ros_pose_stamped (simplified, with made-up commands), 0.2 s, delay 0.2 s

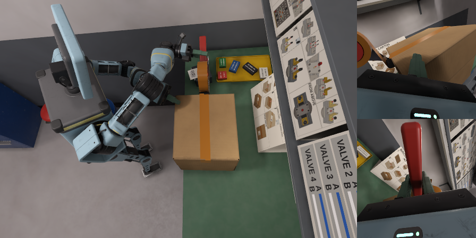R 660 -79 1237, 75 -66 -5, -14 -23 96, 25. L 420 -201 1157, 47 -88 -3, -77 -39 -51, 0. Base. Camera 286 -746 2171, 8 41 -91, 87 -47 -13
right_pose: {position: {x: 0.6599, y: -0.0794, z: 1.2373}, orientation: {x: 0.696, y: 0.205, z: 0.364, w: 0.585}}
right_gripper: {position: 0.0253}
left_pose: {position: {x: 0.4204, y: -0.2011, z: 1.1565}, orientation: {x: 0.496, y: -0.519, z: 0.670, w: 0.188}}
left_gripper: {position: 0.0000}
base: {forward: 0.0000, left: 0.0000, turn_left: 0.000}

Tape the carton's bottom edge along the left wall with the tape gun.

right_pose: {position: {x: 0.6600, y: -0.0813, z: 1.2468}, orientation: {x: 0.692, y: 0.210, z: 0.357, w: 0.591}}
right_gripper: {position: 0.0002}
left_pose: {position: {x: 0.4226, y: -0.2000, z: 1.1498}, orientation: {x: 0.502, y: -0.523, z: 0.664, w: 0.184}}
